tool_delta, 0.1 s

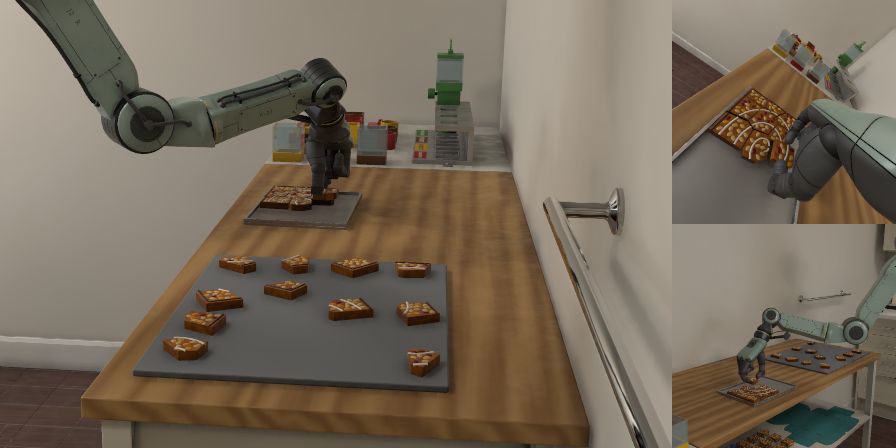R -19 477 1972, 0 100 -1, 17 1 98, 19, tips 23 30 129, 23 81 131, 8 54 76, -13 52 68. Base. Camera 513, 0 26 96, 100 -1 0

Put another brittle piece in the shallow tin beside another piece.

R499501500499500500485t500505498i501494498m500500500r500500500 B500500500
